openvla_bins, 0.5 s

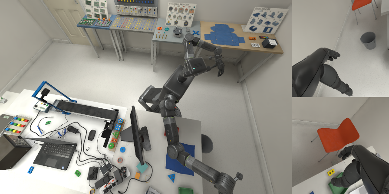R 458 597 679, 3 47 88, 44 79 -43, 65, tips 15 7 125, 24 86 126, 7 87 125, -10 40 66, -22 39 60. L 741 -270 1193, 4 47 88, -49 -76 43, 96, tips 15 12 123, 21 -106 124, 4 -106 125, -13 -107 122, -28 -104 102. Base. Camera 1163, -3 -47 -88

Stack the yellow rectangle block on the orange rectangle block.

109 199 188 132 160 188 173 128 128 128 128 128 128 128 128 128 128 128 128 128 128 128 128 128 128 128 128 128 255 128 128 128 128 128 128 128 128 128 128 128 128 128 128 128 128 128 128
